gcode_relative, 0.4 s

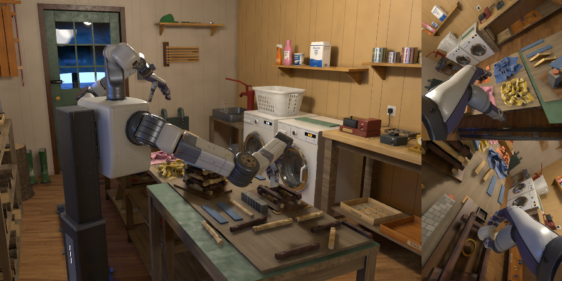R 686 -243 115, 19 -7 -98, 36 93 0, 32, tips 15 23 124, 23 69 125, 6 70 125, -10 42 57, -22 41 51. L 480 380 436, 0 0 -100, -100 0 0, 96, tips 15 12 123, 21 -106 124, 4 -106 125, -13 -107 122, -28 -104 102. Base. Camera -593 -1330 685, 62 75 -23, 77 -64 0

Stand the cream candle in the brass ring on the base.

T1 G91 G1 X-7.1 Y-29.5 Z-30.8 A0.2 B-0.4 C4.4 S16.4
T1 M100 (thumb) 0.0 -1.1 0.0
T1 M100 (index) 1.0 1.0 0.0
T1 M100 (ring) 0.2 1.8 -0.9
